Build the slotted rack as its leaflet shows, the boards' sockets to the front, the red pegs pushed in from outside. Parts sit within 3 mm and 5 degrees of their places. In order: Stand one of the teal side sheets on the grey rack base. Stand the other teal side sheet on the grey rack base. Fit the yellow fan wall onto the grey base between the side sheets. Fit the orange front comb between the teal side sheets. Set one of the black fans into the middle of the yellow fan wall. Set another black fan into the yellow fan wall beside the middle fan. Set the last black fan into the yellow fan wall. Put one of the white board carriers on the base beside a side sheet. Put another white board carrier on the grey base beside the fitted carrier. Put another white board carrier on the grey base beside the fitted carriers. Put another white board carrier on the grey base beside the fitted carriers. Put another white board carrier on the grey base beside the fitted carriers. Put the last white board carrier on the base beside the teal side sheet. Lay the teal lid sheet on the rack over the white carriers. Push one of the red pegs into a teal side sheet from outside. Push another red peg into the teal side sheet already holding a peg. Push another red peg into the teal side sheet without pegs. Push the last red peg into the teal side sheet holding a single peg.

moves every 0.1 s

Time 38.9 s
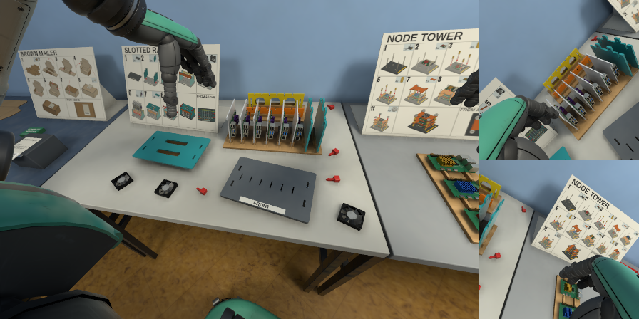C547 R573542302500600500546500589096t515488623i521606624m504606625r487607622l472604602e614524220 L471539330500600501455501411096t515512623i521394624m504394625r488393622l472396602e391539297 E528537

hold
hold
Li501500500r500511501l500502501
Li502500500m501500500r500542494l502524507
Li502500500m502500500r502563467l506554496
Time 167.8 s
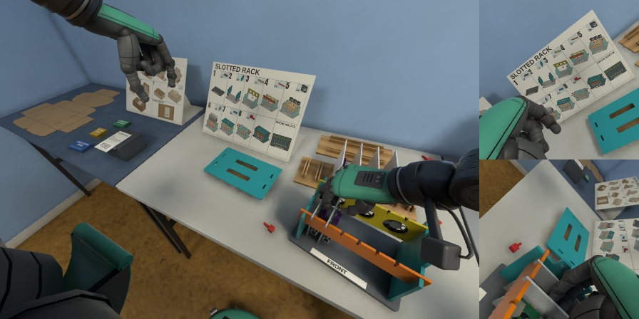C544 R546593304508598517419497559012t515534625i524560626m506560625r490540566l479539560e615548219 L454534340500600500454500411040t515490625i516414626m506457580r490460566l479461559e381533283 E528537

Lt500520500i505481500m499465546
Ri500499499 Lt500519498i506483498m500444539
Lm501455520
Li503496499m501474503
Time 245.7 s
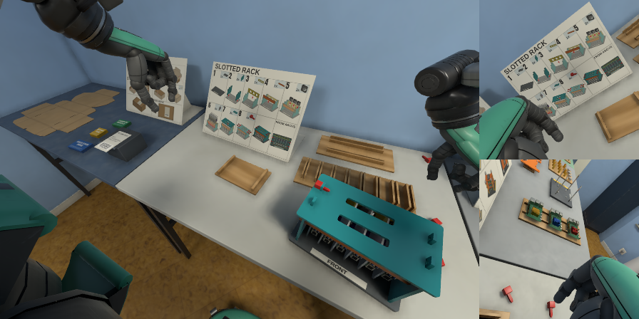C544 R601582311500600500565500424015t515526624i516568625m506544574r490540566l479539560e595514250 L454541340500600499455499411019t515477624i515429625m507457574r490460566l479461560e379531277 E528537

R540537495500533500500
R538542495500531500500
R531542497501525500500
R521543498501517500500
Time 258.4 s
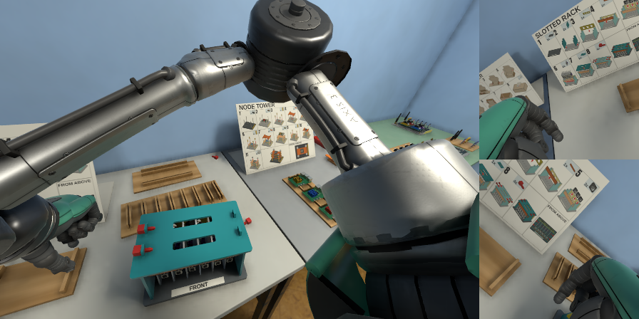C535 R436579289500600500454500589014t515526624i515567625m506543574r490540566l478539560e511505318 L378545229501600500565499424019t515477624i515429625m507457574r490460566l479461560e407535136 E460529

B509499575
B508499569
B507500560
B506500549
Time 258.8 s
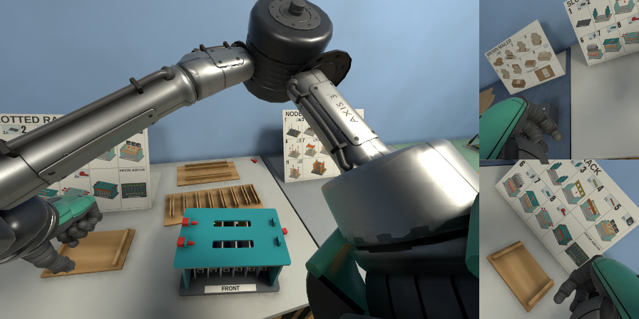C535 R436579289500600500454500589014t515526624i515567625m506543574r490540566l478539560e509505318 L378545229501600500565499424019t515477624i515429625m507457574r490460566l479461560e409535134 E460529

B505500535
B503499520
hold
hold
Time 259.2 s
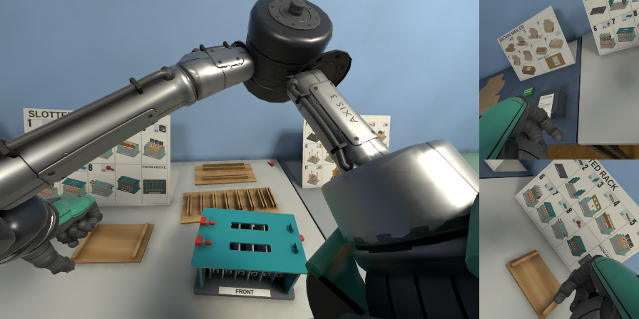C535 R436579289500600500454500589014t515526624i515567625m506543574r490540566l478539560e511505318 L378545229501600500565499424019t515477624i515429625m507457574r490460566l479461560e407535136 E460529

hold
hold
hold
hold
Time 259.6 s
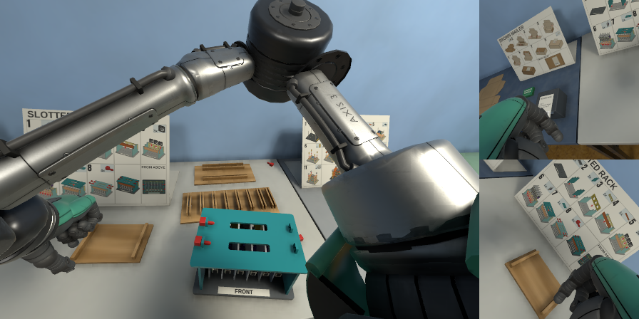C535 R436579289500600500454500589014t515526624i515567625m506543574r490540566l478539560e511505318 L378545229501600500565499424019t515477624i515429625m507457574r490460566l479461560e407535136 E460529

hold
hold
R508502509500503500500
R517505521500506500500
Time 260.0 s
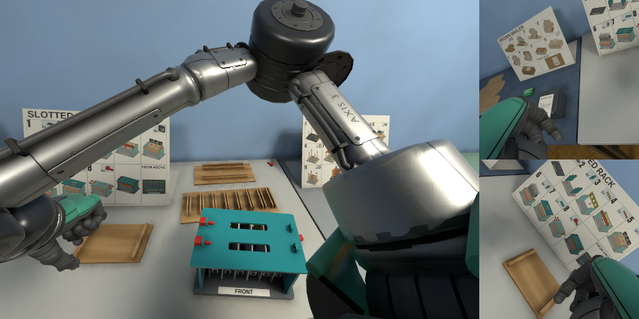C535 R438580292500600500456500590014t515526624i515567625m506543574r490540566l478539560e512506319 L378545229501600500565499424019t515477624i515429625m507457574r490460566l479461560e407535136 E460529

R528509536500510500500
R537511546500513500500e540505517
R543513553500515500500e546507516
R544513554500515500500e550509514
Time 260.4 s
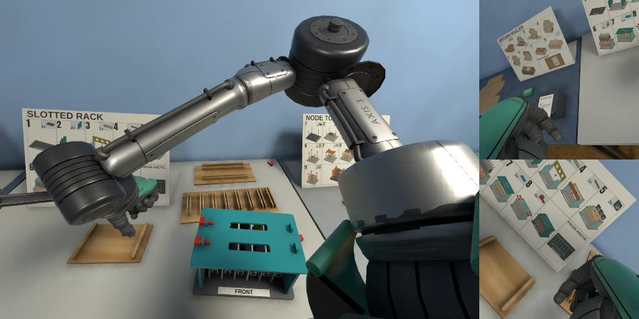C535 R453585310500600499473501596014t515526624i515567625m506543574r490540566l478539560e527508325 L378545229501600500565499424019t515477624i515429625m507457574r490460566l479461560e407535136 E460529

R544513555500515500500e550513511
R544514555501516500500e549515508
R544513555501516499500e548516505
R545514555501516499500e547524503
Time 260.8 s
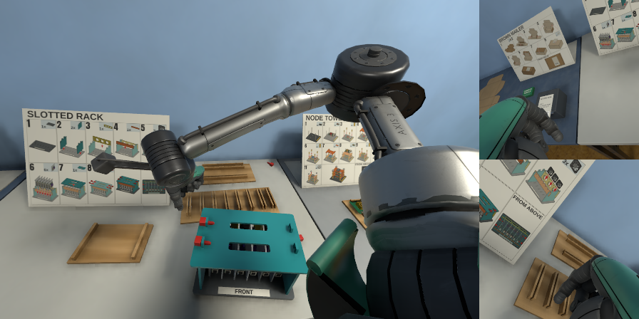C535 R471590333500600499495501600014t515526624i515567625m506543574r490540566l478539560e548514329 L378545229501600500565499424019t515477624i515429625m507457574r490460566l479461560e407535136 E460529

R545513556501516500500e546528500
R545514555500516500500e544534498
R544513555500515500500
R545515555501515499500
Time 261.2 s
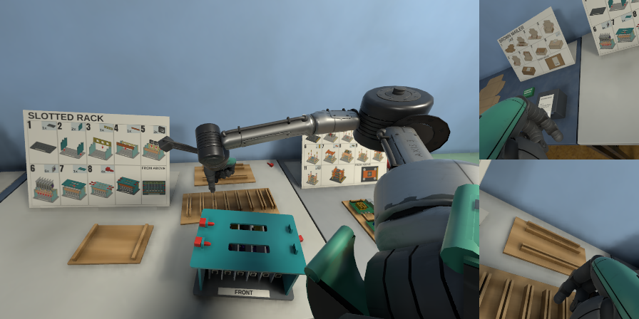C535 R489597356499600499517501599014t515526624i515567625m506543574r490540566l478539560e566527329 L378546229501600500565499424019t515477624i515429625m507457574r490460566l479461560e407535136 E460529

R544515555501516499500
R543514555501516500500
R543513555501516500500
R544513555501515500500
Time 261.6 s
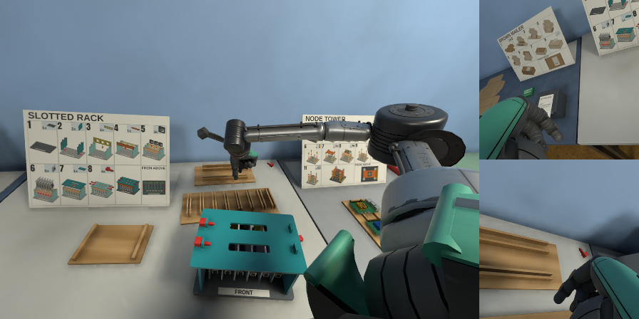C535 R507603378500600499539501592014t515526624i515567625m506543574r490540566l478539560e575533326 L378546229501600500565499424019t515477624i515429625m507457574r490460566l479461560e407535136 E460529

R544513555501515500500
R543513555501516500500
R542513555501516500500
R542513555501515500500
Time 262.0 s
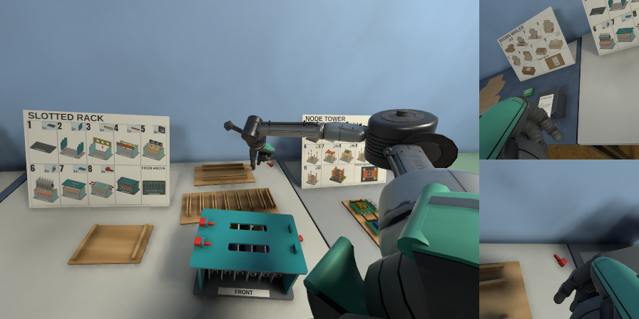C535 R526609401500600499558500581014t515526624i515567625m506543574r490540566l478539560e574536326 L378546229501600500565499424019t515477624i515429625m507457574r490460566l479461560e407535136 E460529

R541513554501515500500e476501511
R538512551501515500500
R532509545501512500500
R526507536501510500500
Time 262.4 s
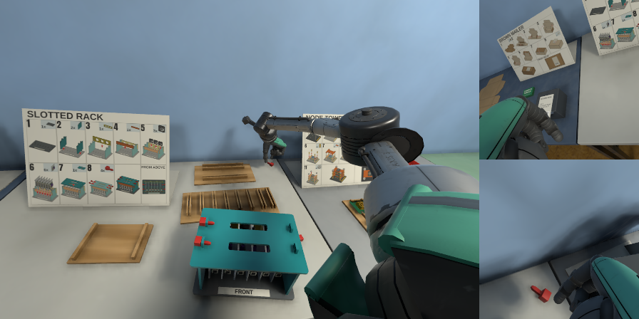C535 R542613420500600499572501569014t515526624i515567625m506543574r490540566l478539560e564537331 L378545229501600500565499424019t515477624i515429625m507457574r490460566l479461560e407535136 E460529

R518505526501507501500
R510504517501505501500
R503502509
hold
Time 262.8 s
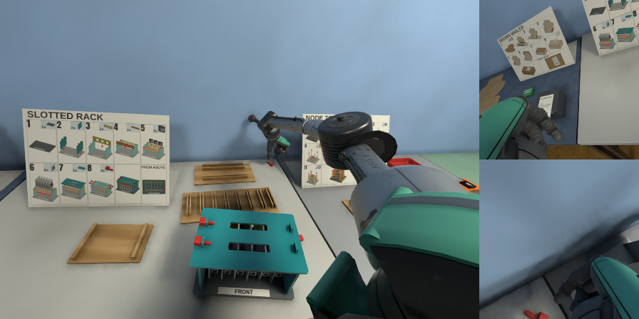C535 R546615426500600499577501564014t515526624i515567625m506543574r490540566l478539560e555542333 L378545229501600500565499424019t515477624i515429625m507457574r490460566l479461560e407535136 E460529

hold
R499499500
hold
hold
R501509498501498499500
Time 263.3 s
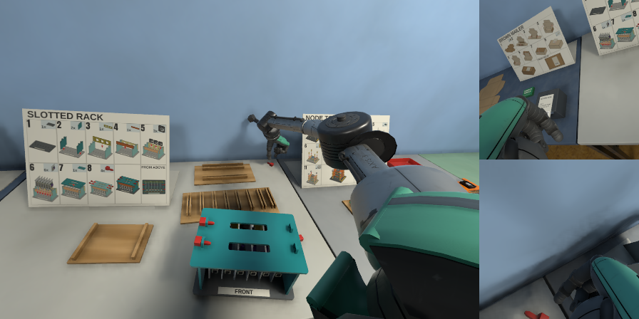C535 R546614426500600500576500565014t515526624i515567625m506543574r490540566l478539560e555542333 L378545229501600500565499424019t515477624i515429625m507457574r490460566l479461560e407535136 E460529

R501518496501497499500
R501522496
R501518498500499500500t500503500i500497500
R500511499t500505500i500495500
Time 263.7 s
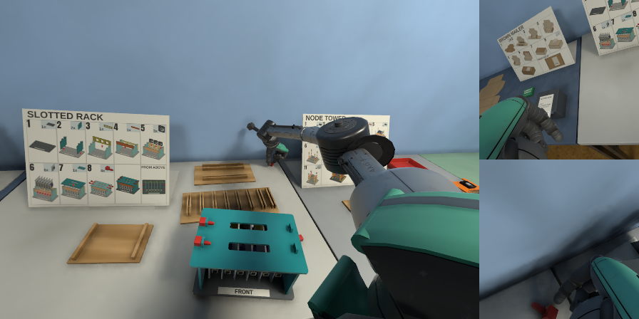C535 R547623425501600501574499567012t515527624i515566625m506543574r490540566l478539560e555544332 L378545229501600500565499424019t515477624i515429625m507457574r490460566l479461560e407535136 E460529

R500505500t500505500i500495500
Rt500505500i500495500
R500500500t500504500i500495500
Rt500504500i501495500
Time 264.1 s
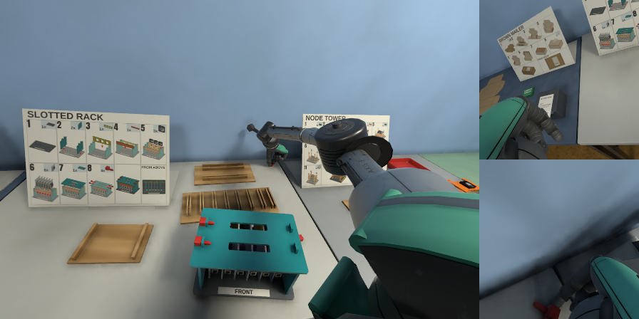C535 R547623425501600501574499567005t515532625i515561626m506543574r490540566l478539560e555545333 L378545229501600500565499424019t515477624i515429625m507457574r490460566l479461560e407535136 E460529

Rt500503499i500496499
Rt501510497i502490497m500500498r500501498l501500498
Rt502516494i503485494m500500497r500500497
Rt502517494i503484493m500500497r500500497l501500497
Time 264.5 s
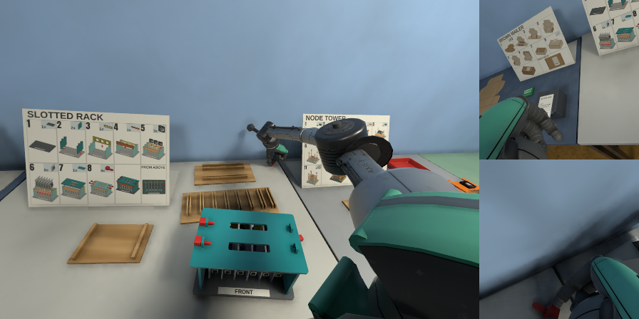C535 R547623425501600501574499567002t515533624i517559626m506543572r490540564l479539558e555545333 L378545229501600500565499424019t515477624i515429625m507457574r490460566l479461560e407535136 E460529

Rt501518494i502483493m500500497r500500497
R500498499500499500500m500500497r500500497l500500498
R497489495499497501500t502517494m500500497r500500497l500500498
R494478489499493501500i503483494m500500497r500500497l500500498
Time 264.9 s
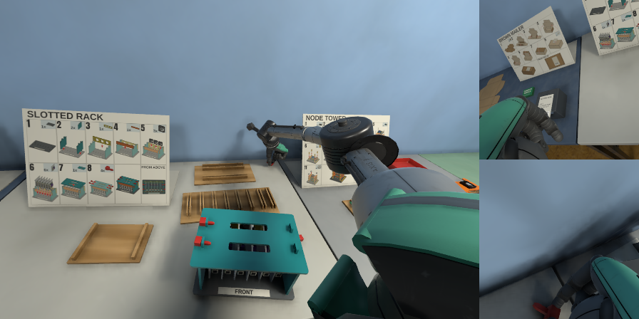C535 R546621424500600500572500569002t515534624i516559625m507543568r490540560l479540555e557544332 L378545229501600500565499424019t515477624i515429625m507457574r490460566l479461560e407535136 E460529

R487468478500486501500
R479462468500479500500m500500497r500501497l500501498
R473457460500475500500
R470454457500472500500m500500497l500501498
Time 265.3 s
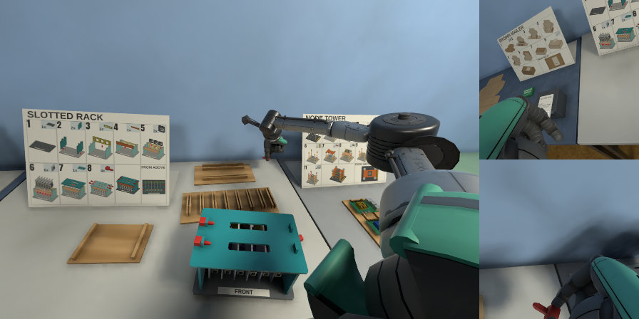C535 R536605411500600501549500587002t515534624i516559625m507544565r490541557l479541553e575537326 L378545229501600500565499424019t515477624i515429625m507457574r490460566l479461560e407535136 E460529

R470454457499471500500
R471455458499472500500m500501498r499501499l500501498
R475460463499476500500
R479467469499480500500
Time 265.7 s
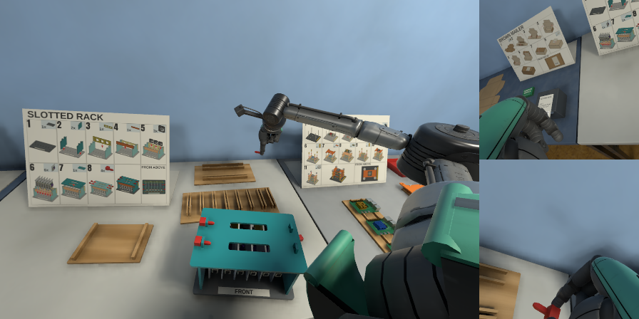C535 R525588395500600501515499599003t515534624i516559625m507545563r490542556l478542551e588537317 L378545229501600500565499424019t515477624i515429625m507457574r490460566l479461560e407535136 E460529

R484476477499485500500r500502499
R489484485499489500500
R494492492
R498497497499498501500
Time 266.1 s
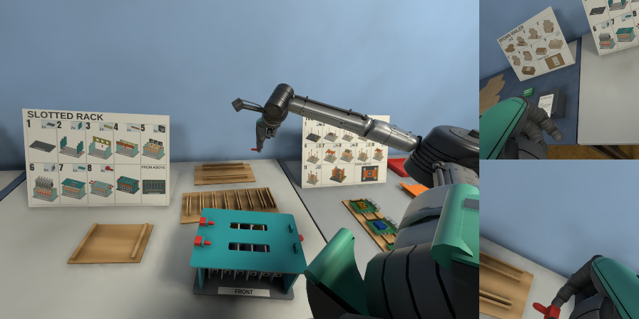C535 R521582389500600500502500600003t515534624i516559625m507545563r490543556l478542551e591538315 L378545229501600500565499424019t515477624i515429625m507457574r490460566l479461560e407535136 E460529

hold
hold
B498501500
B492503500
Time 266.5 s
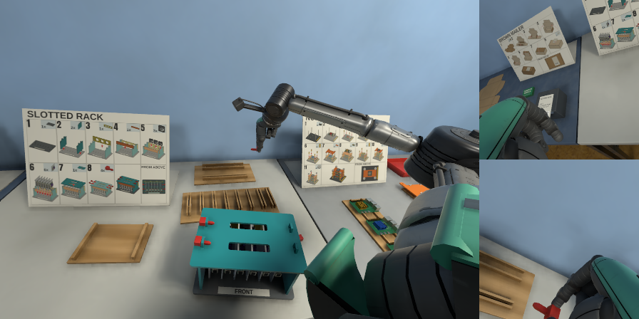C535 R521582389499600499502501600003t515534624i516559625m507545563r490543556l478542551e591538315 L378545229501600500565499424019t515477624i515429625m507457574r490460566l479461560e407535136 E460529

B482506500
B471510501
B460515501
B451518501
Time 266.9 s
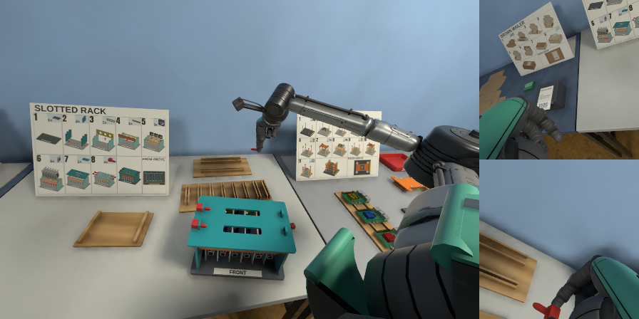C535 R521582389499600499502501600003t515534624i516559625m507545563r490543556l478542551e590538317 L378545229501600499565499424019t515477624i515429625m507457574r490460566l479461560e406535138 E460529

Rt504517495 B445520500
B440522501
B437523501
B436523501
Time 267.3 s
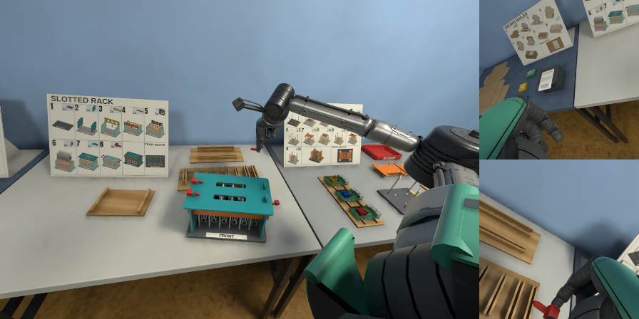C535 R521582389499600499502501600003t516534624i516559625m507545563r490543556l478542551e590538318 L378545229501600500565499424019t515477624i515429625m507457574r490460566l479461560e406535139 E460529

B437523501
B440522501
B445520501
Rt501517494 B452518501
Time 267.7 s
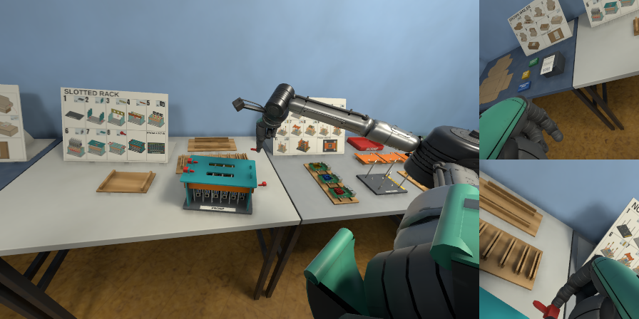C535 R521582389499600500502500600003t517534624i516559625m507545563r490543556l478542551e590538318 L378545229501600500565500424019t515477624i515429625m507457574r490460566l479461560e406535139 E460529

B460515501
B470511500
B481507500
hold
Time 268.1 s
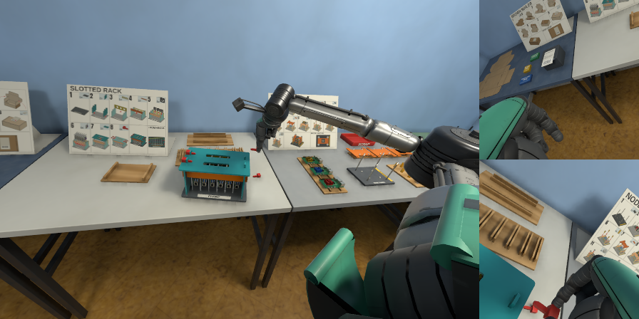C535 R521582389499600500502500600003t516534624i516559625m507545563r490543556l478542551e591538316 L378545229501600500565500424019t515477624i515429625m507457574r490460566l479461560e407535137 E460529

hold
hold
R498510505 B499500500
R498516505500500499500
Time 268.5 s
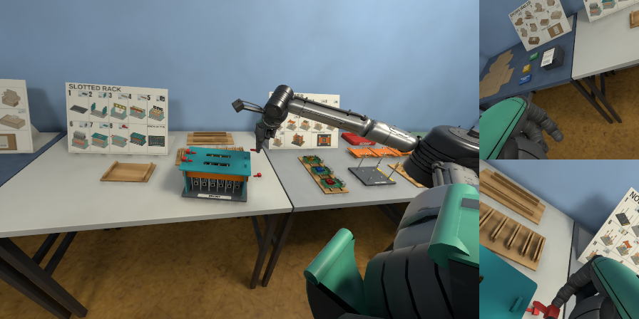C535 R521585390499600499502501600003t516534624i516559625m507545563r490543556l478542551e591538315 L378545229501600499565499424019t515477624i515429625m507457574r490460566l479461560e407535136 E460529

R498519503
R499516502
R499511502
hold
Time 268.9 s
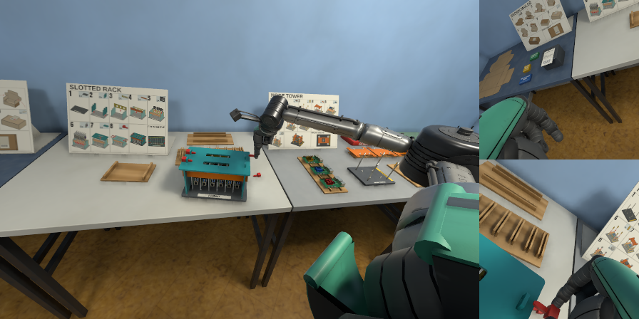C535 R521590391500600499502501600003t516534624i516559625m507545563r490543556l478542551e590538316 L378545229501600500565499424019t515477624i515429625m507457574r490460566l479461560e407535136 E460529

hold
hold
hold
hold
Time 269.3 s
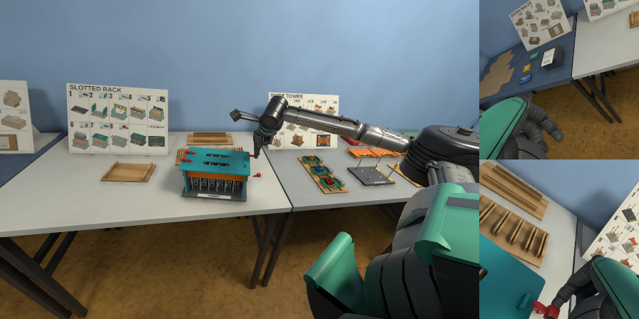C535 R520590391500600499502501600003t516534624i516559625m507545563r490543556l478542551e589538316 L378545229501600500565499424019t515477624i515429625m507457574r490460566l479461560e407535136 E460529

R500501500
R499503499
R497504497500499500500
R497503497
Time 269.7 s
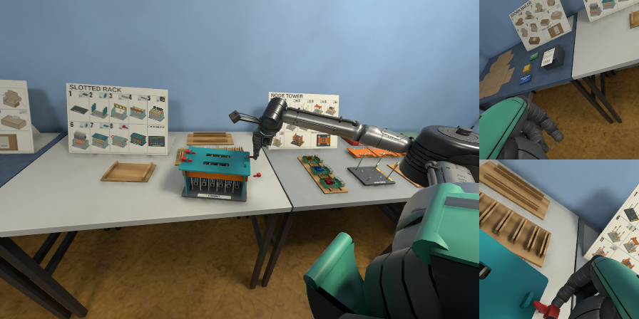C535 R520591390500600499501501600003t516534624i516559625m507545563r490543556l478542551e589538316 L378545229501600500565499424019t515477624i515429625m507457574r490460566l479461560e407535136 E460529

R497502499
R497501500
R496500500
R495500500t500517494
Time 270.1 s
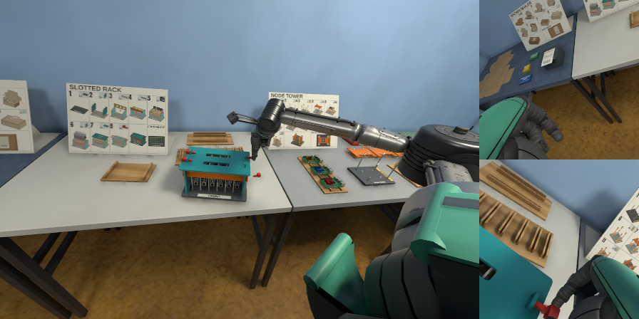C535 R518592390500600499501501600003t516534624i516559625m507545563r490543556l478542551e589538317 L378545229501600500565499424019t515477624i515429625m507457574r490460566l479461560e407535136 E460529

R494500500
R494500500
R494499500
R494499500
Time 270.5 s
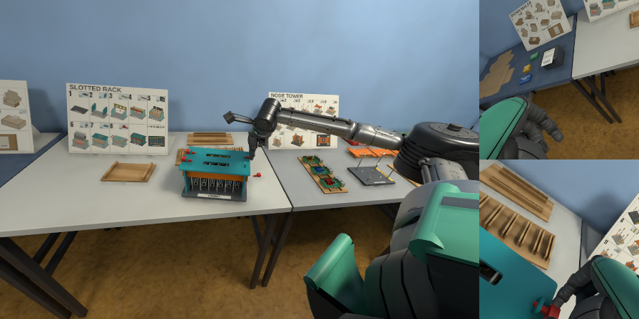C535 R516592390500600499501501600003t515534624i516559626m507545563r490543556l478542551e587537318 L378545229501600500565499424019t515477624i515429625m507457574r490460566l479461560e407535136 E460529

R494500500
R494500500
R494500500
hold
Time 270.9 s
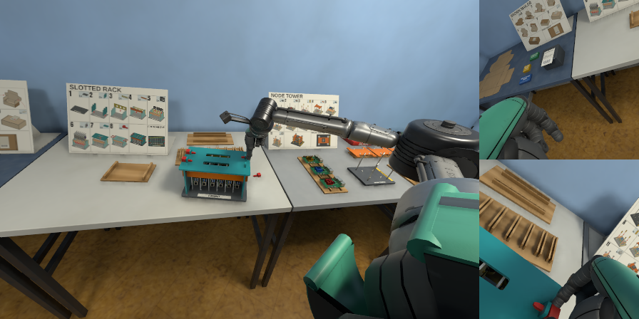C535 R513592390500600499501501600003t515534624i516559626m507545563r490543556l478542551e585537320 L378545229501600500565499424019t515477624i515429625m507457574r490460566l479461560e407535136 E460529

hold
hold
Rt502511497i502488496
Rt500503499i500497499
Rt500499500i500501500
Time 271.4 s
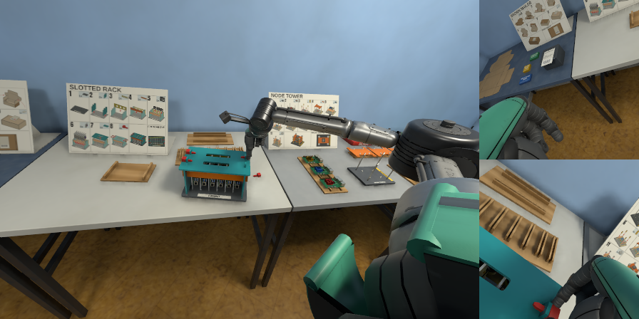C535 R513592390500600499501501600004t515533624i516560626m507545563r490543556l478542551e585537320 L378545229501600500565499424019t515477624i515429625m507457574r490460566l479461560e407535136 E460529

Rt500499500i500501500
Rt500498500i500502500
Rt500498500i500502500
Rt500495500i499505500m500500502r500499502l500499501
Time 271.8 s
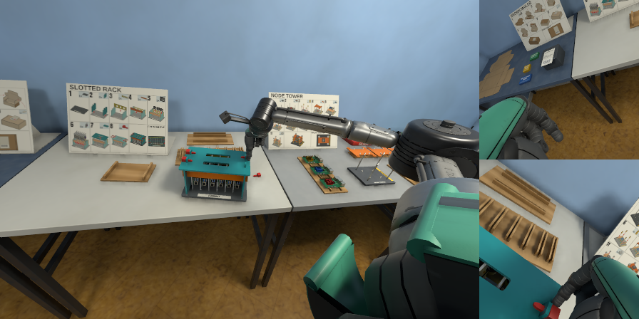C535 R513592390500600499501501600008t515530625i516563626m507545563r490543556l478542551e585537320 L378545229501600500565499424019t515477624i515429625m507457574r490460566l479461560e407535136 E460529

Rt500496500m500497504r500496504l501498505
Rm500499507r500499505l500499504
Rm500500504r500499503l501498504
Rm500500503r500501504l501499504
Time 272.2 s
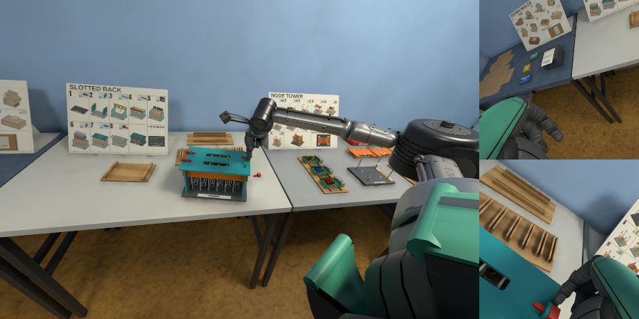C535 R513592390500600499501501600013t514527624i515567626m507543569r490541561l478539556e585537320 L378545229501600500565499424019t515477624i515429625m507457574r490460566l479461560e407535136 E460529

Rm500500502l501499504
Rr500501503
Rm499500502r500500502
Rm499500502
R501496500m500500502r500499501
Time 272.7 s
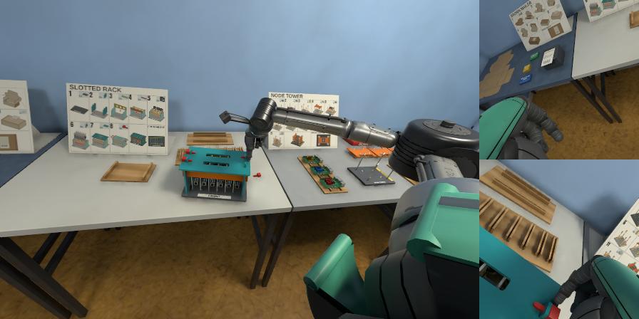C535 R513592390500600499501501600013t514527624i515567626m506543572r490541565l479539559e585537320 L378545229501600500565499424019t515477624i515429625m507457574r490460566l479461560e407535136 E460529

R502486502500499500500m500500502r500499501
R507476507501496500500t500499500i500501500m500501502
R521472519501489500500
R532480530500483501500
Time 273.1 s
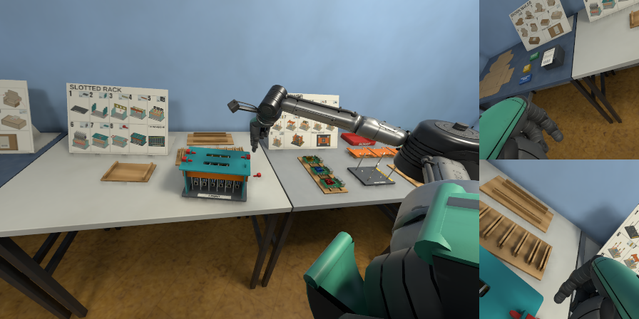C535 R519583396500600500491500600014t514526624i515568626m506543574r490540566l479539559e588537318 L378545229501600500565499424019t515477624i515429625m507457574r490460566l479461560e407535136 E460529

R536506533500481501500
R531533528501484500500
R518553517501491500500t501500500
R506559506
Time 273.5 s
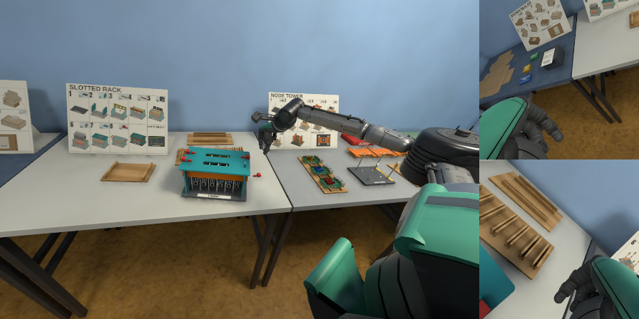C535 R529597405499600500473500596015t515526624i515568626m506543574r490540566l479539559e590539316 L378545229501600500565499424019t515477624i515429625m507457574r490460566l479461560e407535136 E460529

R500554500
R499544498
R499531499
R500520499
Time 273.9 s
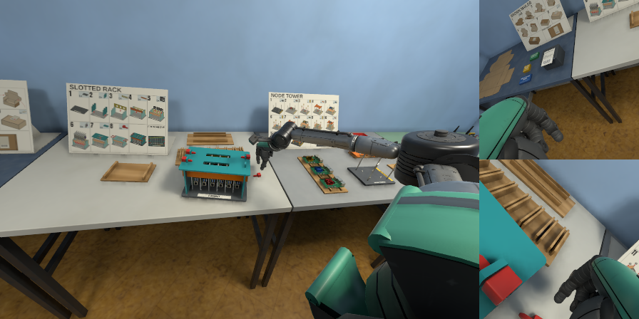C535 R529613405499600500473500596015t515526624i515568626m506543574r490540566l479539559e588541318 L378545229501600500565499424019t515477624i515429625m507457574r490460566l479461560e407535136 E460529

R500509500
hold
hold
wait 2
R501506499500499499500
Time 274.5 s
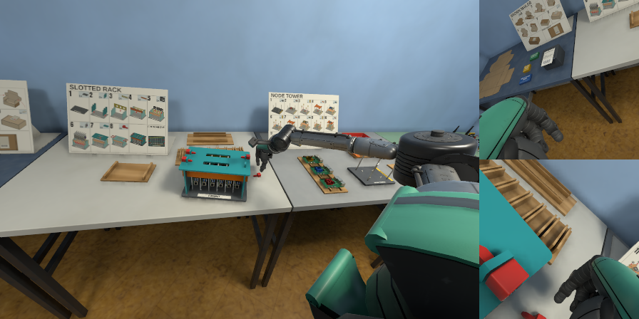C535 R529614405499600500473499596015t515526624i515568626m506543574r490540566l479539559e587541318 L378545229501600500565499424019t515477624i515429625m507457574r490460566l479461560e407535136 E460529

R502512498
R502517497
R501517497
R501514499
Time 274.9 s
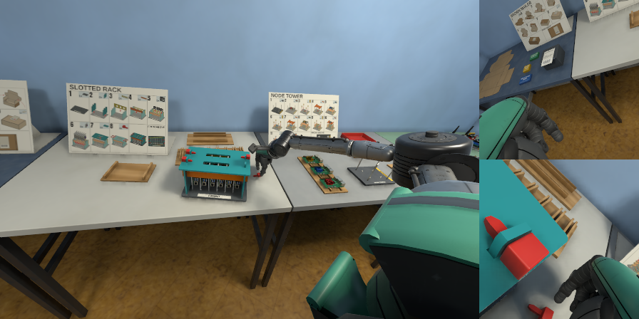C535 R530620404500600500472500596015t515526624i515568626m506543574r490540566l479539559e586542319 L378545229501600500565499424019t515477624i515429625m507457574r490460566l479461560e407535136 E460529

R500510500t500503500i500495500
R500506500t500505500i501493500
R500503500t500505500i501493500
R500501500t500505500i501493500
